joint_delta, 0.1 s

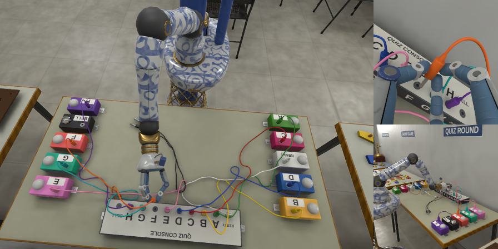R joints 21 53 8 101 -31 -48 97, 751 -78 138, 95 16 -27, 17 -98 2, 13, tips 0 -18 145, 10 9 144, -10 8 143. Torso joints 526. Base. Camera 857 23 844, -49 -1 -87, -7 100 3

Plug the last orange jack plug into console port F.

R501552506464515443481487t500514493i487490491m512491492
